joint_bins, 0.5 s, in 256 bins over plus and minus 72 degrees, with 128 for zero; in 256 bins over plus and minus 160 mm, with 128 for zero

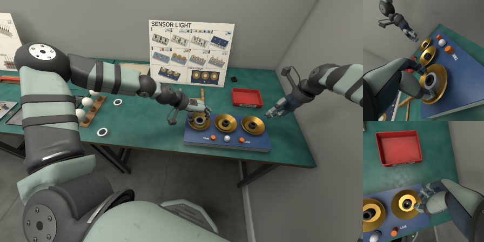R joints 129 6 7 71 -2 -58 45, 579 -159 102, -42 55 -72, 58 -45 -68, 15, tips 12 25 104, 20 53 105, 5 53 105, -8 34 56. L joints 125 44 39 116 7 -4 -79, 488 92 59, 12 -20 -97, -49 84 -24, 49, tips 10 -7 104, 20 -69 105, 5 -68 105, -8 -34 55. Torso joints 624. Base. Head 22 54. Camera 123 29 547, 54 22 -81, 37 -93 0

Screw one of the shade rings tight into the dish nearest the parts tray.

128 128 128 128 128 128 128 49 128 128 128 128 128 128 128 128 128 128 128 128 132 111 129 120 144 119 141 146 130 127 128 128 128 128 128 128 128 128 128 128 128 128 128 128 128 128
